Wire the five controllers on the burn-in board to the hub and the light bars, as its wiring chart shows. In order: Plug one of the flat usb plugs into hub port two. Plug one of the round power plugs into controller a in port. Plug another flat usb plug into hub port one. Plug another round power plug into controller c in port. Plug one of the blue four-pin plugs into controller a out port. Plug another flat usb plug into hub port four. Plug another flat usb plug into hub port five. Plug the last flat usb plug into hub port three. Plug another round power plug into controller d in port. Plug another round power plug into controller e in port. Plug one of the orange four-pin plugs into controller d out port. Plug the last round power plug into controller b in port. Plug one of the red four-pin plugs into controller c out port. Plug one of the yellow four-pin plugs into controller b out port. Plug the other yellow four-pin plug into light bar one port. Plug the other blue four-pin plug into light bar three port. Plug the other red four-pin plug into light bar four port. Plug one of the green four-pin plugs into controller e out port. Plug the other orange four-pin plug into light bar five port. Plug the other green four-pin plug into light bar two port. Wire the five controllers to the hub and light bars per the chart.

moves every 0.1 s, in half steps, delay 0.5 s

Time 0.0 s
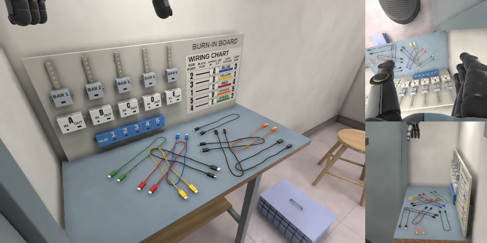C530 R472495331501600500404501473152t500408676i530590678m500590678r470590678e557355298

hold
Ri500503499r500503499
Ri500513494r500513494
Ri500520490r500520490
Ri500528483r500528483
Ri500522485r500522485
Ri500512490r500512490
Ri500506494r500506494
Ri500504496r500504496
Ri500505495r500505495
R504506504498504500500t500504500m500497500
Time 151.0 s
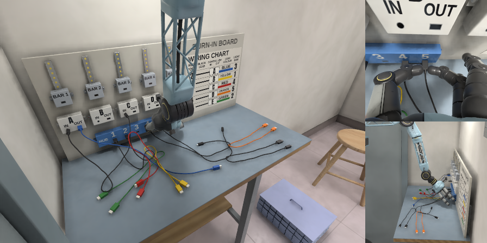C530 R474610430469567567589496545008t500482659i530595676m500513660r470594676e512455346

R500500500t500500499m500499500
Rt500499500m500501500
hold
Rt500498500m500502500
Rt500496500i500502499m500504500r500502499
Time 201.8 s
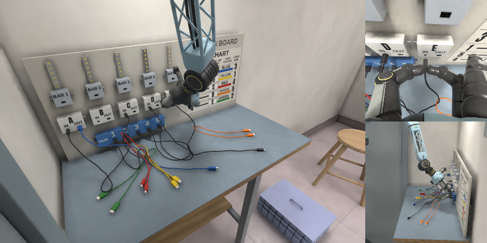C530 R491585436467566567588497547003t500484659i530606672m500511661r470596675e505437334

R496500508
R496500506
R496500506
R496498508t500513491m500479486
Rt500515490m500476484
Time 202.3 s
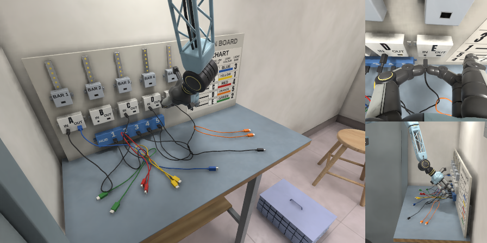C530 R491585436468566568589495546003t500484659i530602674m500511661r470595676e504438333

R496500508t500517488m500473481
Rt500519487m500470478
Rt500521485m500468474
Rt500522485m500466473
R502502500
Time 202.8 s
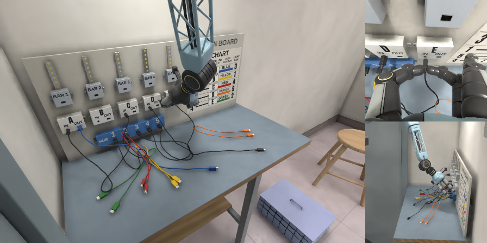C530 R491584437468566568589495546003t500484658i530602674m500511661r470594676e505438333

R504502496
R506502492
R508500492
R506500494t500521485m500468474
Rt500518488i500504498m500472479r500496502
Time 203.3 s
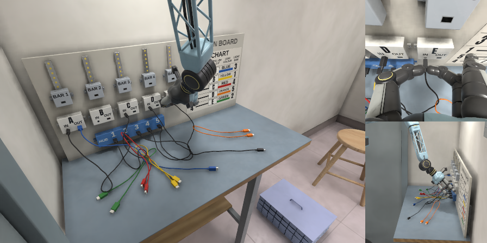C530 R490584437468566568589495546003t500484658i530602674m500511661r470594676e505438333

R500500498t500515490i500502499m500477483r500493503
Rt500511493m500481488
Ri500502499m500482488r500499500
Ri500502498r500503499
Ri500503498r500505498
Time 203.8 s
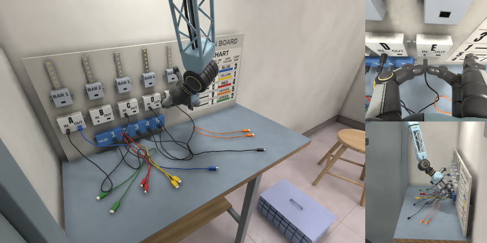C530 R492585436468566568589495546003t500485659i530602674m500511661r470594676e504438333

R500500500506500504500
R502500500512498508500
R500502498514498508500t500512492m500481487r500502499
R500500500514498508500
R498500502t500514490i500503498m500478484
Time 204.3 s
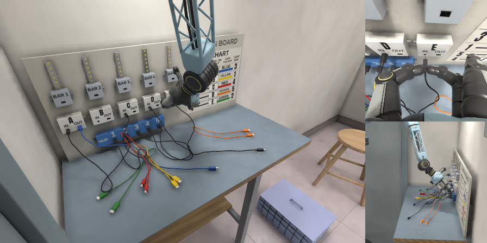C530 R492585435468566568589495546003t500484659i530603673m500511661r470590678e504438333

R500500506t500512492m500481487
R498500508502500502500t500511493m500482488e496506496
R498500506
R494500506
R496498508
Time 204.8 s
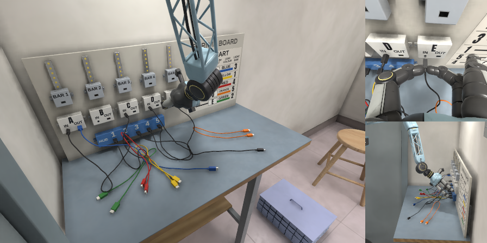C530 R491585436464558573588496547003t500484659i530605672m500511661r470593676e502443331

Rt500513492m500479486
Rt500515490m500476483
Rt500517489m500473480
Rt500519487m500470477
Rt500522484m500466472
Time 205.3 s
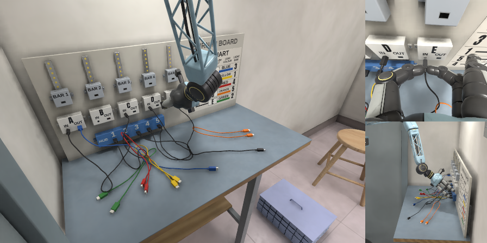C530 R491585437463556574588496547003t500484659i530605672m500511661r470594676e501445331

R494500510
R492500514
R492498516
R490498518500502500500
R490500520502504498500
R490500518502504498500
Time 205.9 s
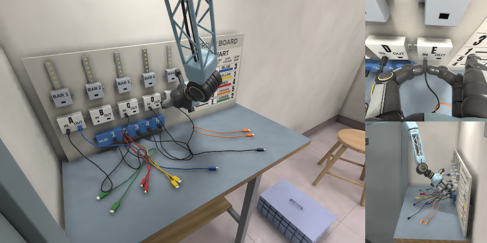C530 R491585437463556574588496547003t500484659i530605672m500511661r470594676e502445331

R494500514502504498500
R494500514502504498500
R494500514502504498500
hold
hold
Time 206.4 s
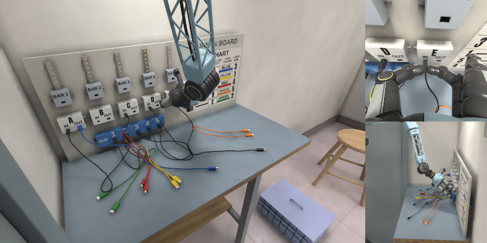C530 R490585439464557574589496546003t500485658i530605672m500511661r470594676e501445331

R498500508
R500500500t500517489m500473481
R500500500t500506497i500501500m500490495
R500500500t500499500m500499500
Rm500501500e496504496
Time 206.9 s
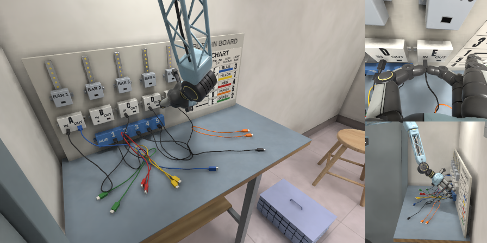C530 R490585439467557576590494544003t500485658i530605672m500511661r470594676e500446329

Rt500499500i500500501
Rt500498500i500498502m500502500
Rt500496500i500501500m500505500r500502499
Rt500494499i500507495m500509499r500512494
Rt500496499i500510493m500506499r500517491
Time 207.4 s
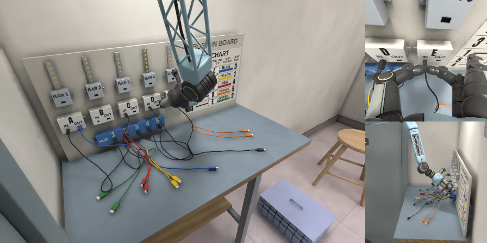C530 R490584439467556576590494544003t500484659i530605672m500511661r470594676e499446329

Rt500499499i500514489r500521488
Rr500518488
Rt500501500i500510493r500513490e514488516
Ri500506495r500508493e528478532
Ri500505496e534476538
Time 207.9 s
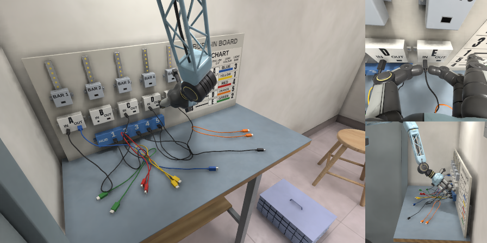C530 R490585439467556576590494543011t500481658i530607671m500515661r470597675e499446328

Ri500507494e536480540
R500498500r500501499e538478540
Re540480540
Re542480540
Rr500501500e542486540
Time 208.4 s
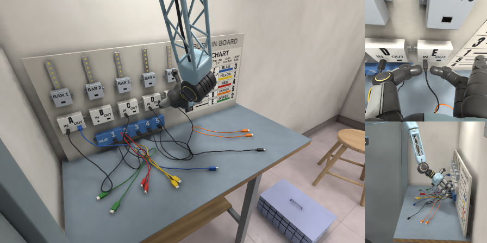C530 R490585438467556576590493543016t500480657i530618663m500518660r470622659e502444331

Re544486540
Re544486538
R500498502e546488538
R500498502e548488538
Re548492538
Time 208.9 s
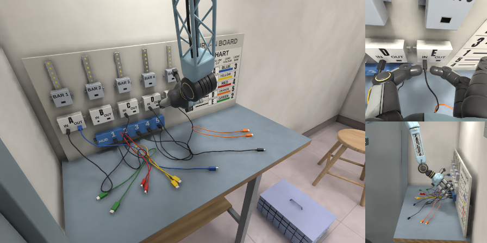C530 R490585439467556576590493543016t500480658i530624657m500518660r470624657e511439341

Re548494536
R502500500e548500536
Re552498536
Re550500534
R502496498t500497501m500502500e546500530
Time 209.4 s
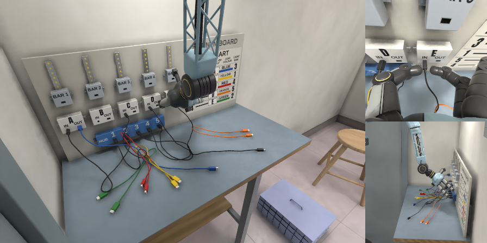C530 R489585439467556576590493543016t500480658i530624657m500518660r470625657e522436351

R504490494e530490516
R510480488500502500500t500498500e514480502
R516472480500504500500t500499500e504470492
R526472478500510500500e496466486
R536484480498520498500e484476482
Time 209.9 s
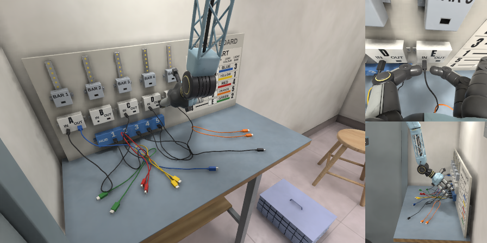C530 R490585439467556576590494544016t500480658i530624657m500518660r470625657e534435360

R546500486496534498500e472488478
R552516492494544496500e460502474
R556526496494550496500e460518480
R558532500494554496500e478530496
R562534502494558496500e510538520
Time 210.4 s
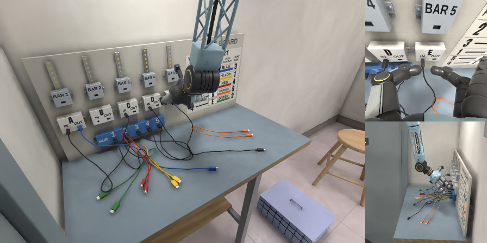C530 R493579435470556577591494540020t500478658i530624657m500520660r470625657e538429360

R564534502492560496500e520540526
R568536504490562496500e514544522
R566536504490562498500e514548522
R568538502492562500500
R568538504492560500500
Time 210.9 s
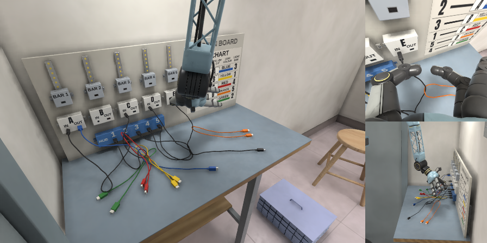C530 R508583433502560580600493503020t500477658i530624657m500520660r470625657e532430356

R570538506490560500500
R568536506490562502500
R572536506492562504500
R572536506492560504500
R572536508494560506500
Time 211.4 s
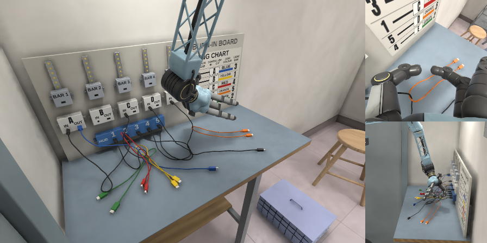C530 R526592433543565562586490451020t500477658i530624657m500520660r470625657e537442363

R570536508494558506500
R568534506494554506500
R558528506496546506500
R544520504498534504500
R526512502498520502500
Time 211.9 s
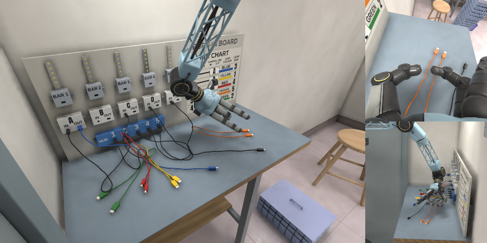C530 R545602434567570525547486413020t500477658i530624657m500520660r470625657e550459372

R512506500500510500500
hold
hold
hold
R506506500
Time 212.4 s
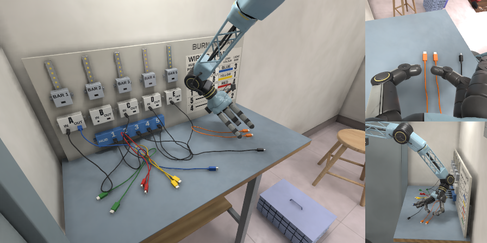C530 R561610435567574491505484401020t500477658i530624657m500520660r470625657e564476378

R512514500
R520524498
R524530498500502500500
R522530498
R518526498
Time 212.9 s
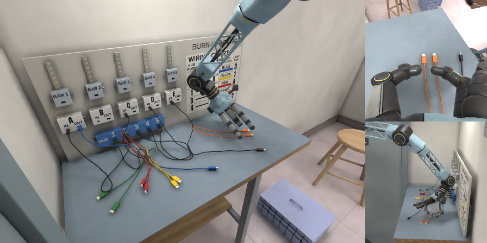C530 R563611435566574488500484401020t500477658i530624657m500520660r470625657e565478378

R512522498
R506516498
R502514500
R502512500
hold
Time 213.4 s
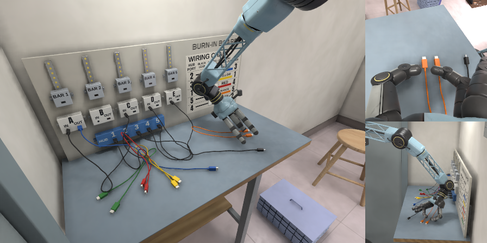C530 R568618435566574487499483401020t500477658i530624657m500520660r470625657e567483378

R502502498
hold
hold
R500502498500500500500t500503501m500496500
Rt500505501m500495500
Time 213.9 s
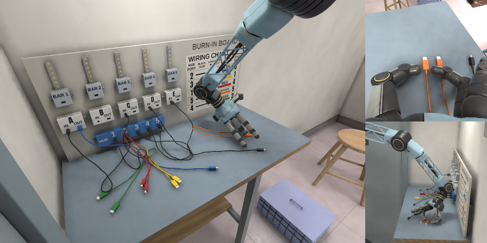C530 R570622435566574487499484401019t500478658i530624657m500520660r470625657e568487377

Rt500505500m500495499
Rt500504500m500495500
R502502498t500503500m500495500
Rt500503500m500499500
Rt500501498i500499501m500495497r500498502
Rt500503498i500498502m500494497r500497503
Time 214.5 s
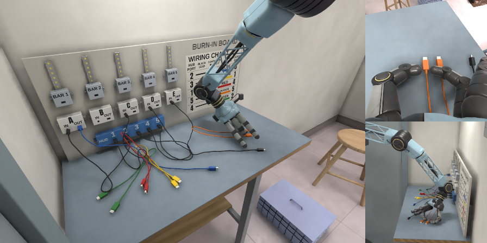C530 R570622435566574488500484401015t500480658i530624657m500518660r470625657e568486377

R500500498i500497502
R498494500i500497502
R498488500r500498501
R496480500t500504498i500496504m500494497r500498502
R490472496500494500500i500494505m500493497r500497502
R482462492500486500500t500505497i500492506m500492496r500494505
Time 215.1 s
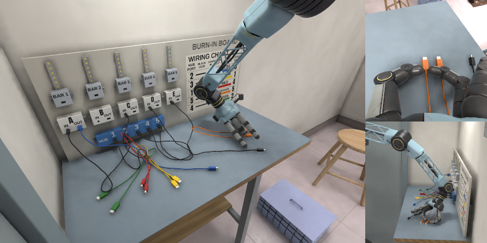C530 R570622435566574488500484401009t500482658i530624658m500514660r470624658e568486377

R472452486500474500500i500496503m500491496
R464442480500460500500t500506497i500495503m500490495r500494505
R456432474500450500500i500494504r500497502
R452428468500444500500t500507496m500489494r500499501e458376480
R450426466500440500500t500508496r500501499e452376470
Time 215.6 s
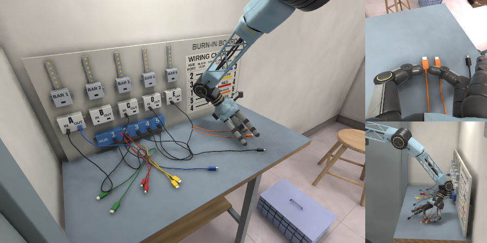C530 R568618434566574489501484401008t500482658i530618662m500514660r470620661e568482378

R450426466500440500500m500488493e458384466
R448426468500440500500t500509495m500487493r500504497
R446432472500442500500i500501499
R436442476500442500500i500502499m500486492
R424456482500444500500t500510494m500485491
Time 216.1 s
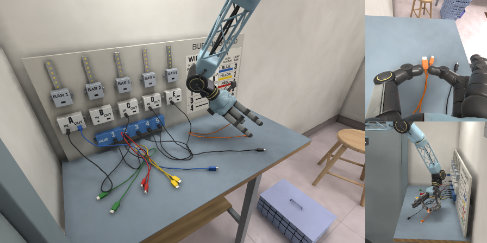C530 R558602429565574515539485409008t500482658i530609669m500513660r470611668e560454376

R410472488500448502500m500484491
R398484494500448504500
R392490500500448504500t500511493i500499500m500483490
R390492500500450504500
R390492500498450504500t500512492i500498501m500482489
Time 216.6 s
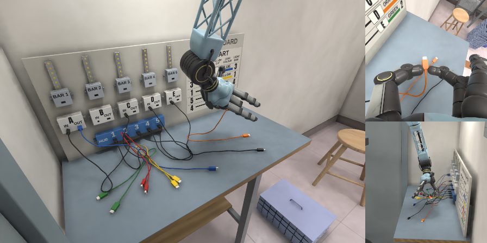C530 R543584422547574548581485444008t500482658i530609669m500513660r470614666e551426366

R388492502498448504500
R392492504498448506500t500513492i500498501m500480488r500499500
R394496506498452506500
R406502510498458504500t500514491i500498501m500479487
R422510514498466504500
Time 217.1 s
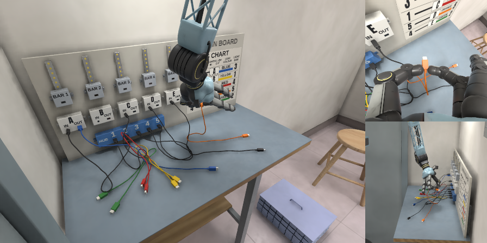C530 R516579420518575564598487489008t500482658i530609669m500513660r470615665e543420360

R446520520500478504500t500515490i500498501m500478486r500504497
R466526526500490504500
R480526526500496502500t500516489i500498501m500477485
R488518520
R494510512t500517489i500498501m500475484r500504497
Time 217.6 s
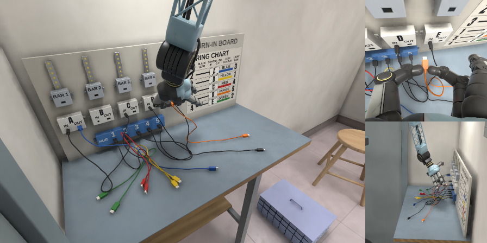C530 R489578420489577563595489529008t500482659i530607670m500513660r470610669e541420358

R496504506i500496502m500476484r500502498
Rt500514491i500493504m500480488r500499500
Rt500512493m500482490
Ri500494503
Ri500496502
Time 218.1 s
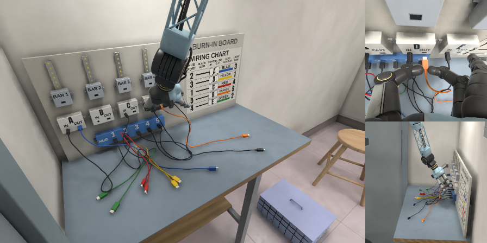C530 R477584426480577561590490543008t500482659i530604671m500513660r470609670e539428360

hold
R500500502
R500500504498500502500
R498500506
R498498508
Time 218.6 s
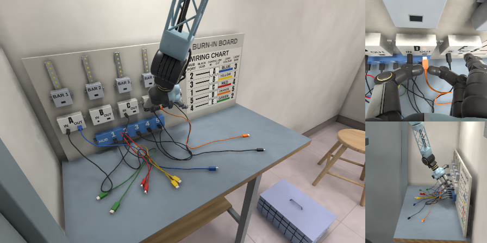C530 R477585427479577561590491542007t500482659i530597675m500513660r470602674e539429361

R496498508
R496500508
R496500506500502498500
R496500506502506494500t500513492m500480488
R494500508504506494500
Rt500515491m500477485r500506496
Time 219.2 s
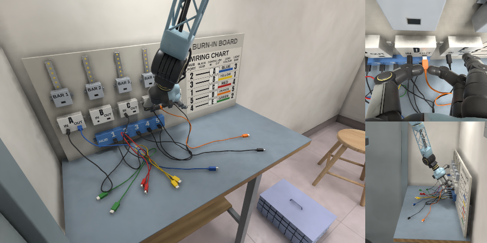C530 R476585428479577560590492543007t500482659i530595676m500513660r470602674e539429361

Rt500517489m500474482
R498502508t500519488m500471479
Rt500521486m500468476
Rt500523484m500466473
R498502510
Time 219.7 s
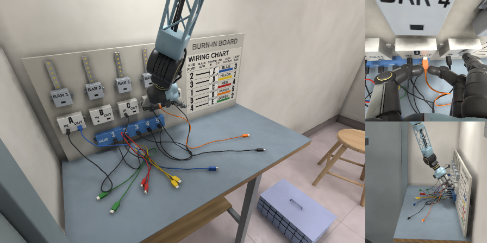C530 R475584429482577561591489540007t500483659i530595676m500513661r470602674e535430359

R496504516
R494504520
R492504524500504500500
R492506526500504502500
R492504528500506504500
R494506522498506504500
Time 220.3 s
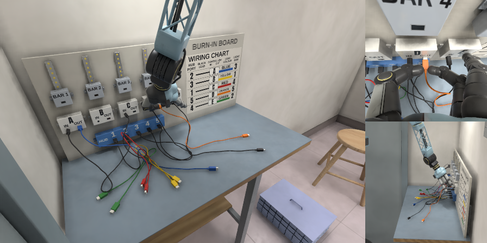C530 R475584429482577561591489540007t500483659i530595676m500513661r470603674e535430359

R496506520498504504500
R496504520498502504500
hold
hold
R498504520
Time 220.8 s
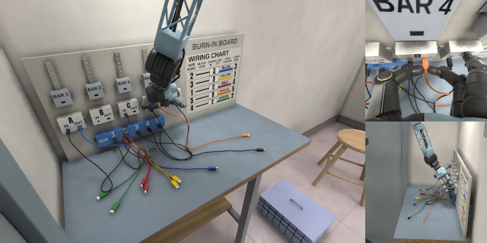C530 R474585430482577561591491539007t500483658i530596676m500514661r470603674e535430359

R498504514
R500502504
R500500500t500512493i500499500m500480488r500503498
Rt500500499i500501500m500499500r500501500
Rt500499500i500501500m500501500
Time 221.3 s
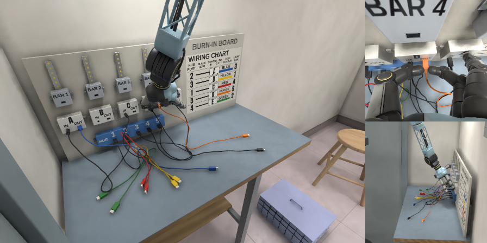C530 R474585430481578560593494537007t500483658i530596676m500514661r470603674e536431360

hold
Rt500498500m500501500
Ri500501499m500502500
Rt500495500i500505497m500505500r500503498
Rt500494500i500506497
